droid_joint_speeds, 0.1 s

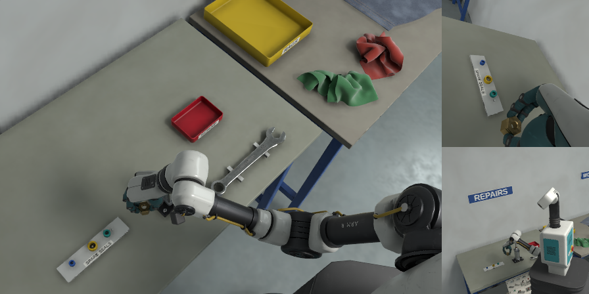R joints 21 8 98 11 -82 -4, 540 -262 120, 0 0 -100, 99 10 0, 20, tips 15 29 124, 24 65 126, 6 64 125, -10 43 56, -22 42 51. Torso joints 423. Base. Camera 408 134 1157, -3 -50 -86, -99 -13 11

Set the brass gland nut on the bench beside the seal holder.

[-0.16, -0.15, -0.46, -0.34, 0.64, 0.24, 0.94, 0.000, 0.000, 0.000, 0.000, 0.000, 0.000, 0.000, 0.000, 0.000, 0.000, 0.000, 0.000, 0.000, 0.000, 0.000, 0.000, 0.000, 0.000, 0.00]
